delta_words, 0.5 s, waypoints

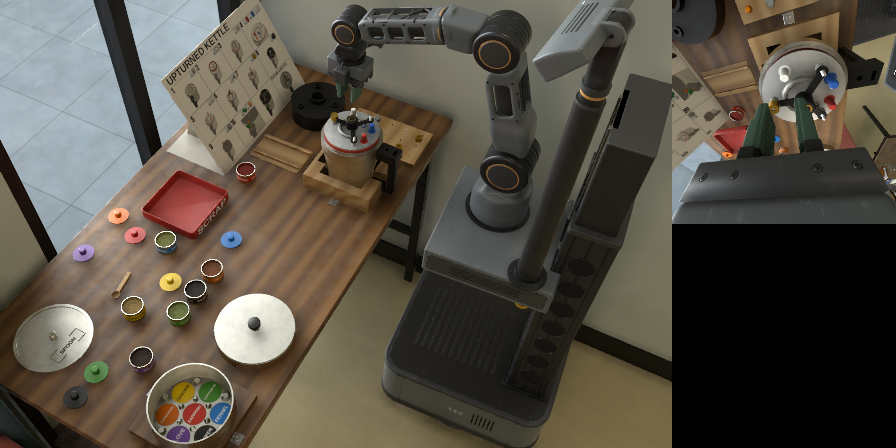R 35 1158 1331, -1 100 0, 85 0 -52, 26. Base. Camera 1420, 0 78 62, 100 0 0

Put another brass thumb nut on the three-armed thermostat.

R right 101 down 27 away 44 ccw 37 open 2 B500500500
